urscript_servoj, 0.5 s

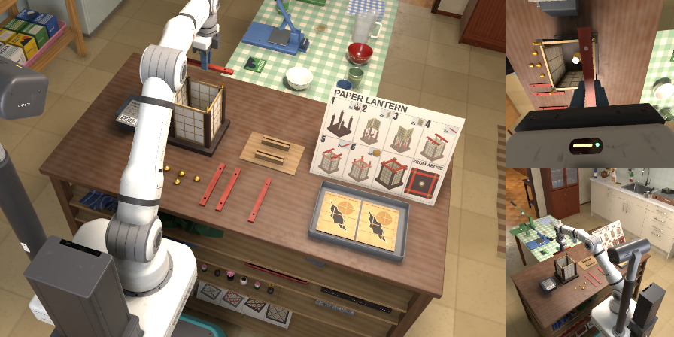R joints -7 40 62 0 78 96, 712 76 278, 0 0 -100, 100 1 0, 17. Torso joints 490. Base. Camera -476 -407 1282, 63 16 -76, 31 -95 6
servoj([-0.1144, 0.6996, 1.0790, 0.0024, 1.3668, 1.6791])
rq_move(216)
set_torso([0.490])
set_base([0.000, 0.000, 0.0000])

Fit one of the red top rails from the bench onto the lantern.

servoj([-0.1273, 0.7679, 1.0674, 0.0063, 1.3068, 1.7159])
rq_move(254)
